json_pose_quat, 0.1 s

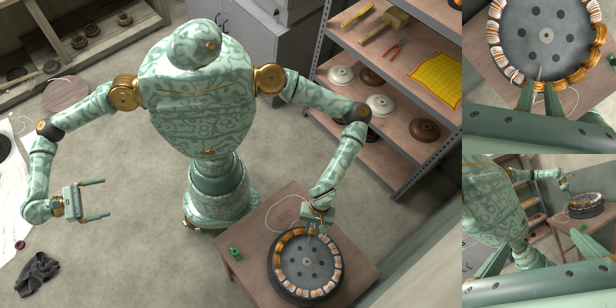R 350 -345 320, -22 96 -18, 97 20 -13, 110. L 467 359 159, 27 -8 -96, -29 -96 0, 21. Base. Camera 809 109 1380, -48 -1 -88, 6 100 -5
{"right": {"position": [0.350, -0.345, 0.320], "rotation": [0.527, -0.517, -0.569, -0.362], "gripper": 0.110}, "left": {"position": [0.467, 0.359, 0.159], "rotation": [0.019, 0.979, -0.148, 0.140], "gripper": 0.021}, "base": [0.000, 0.000, 0.000]}

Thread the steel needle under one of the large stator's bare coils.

{"left": {"position": [0.491, 0.351, 0.157], "rotation": [0.019, 0.979, -0.148, 0.141]}}
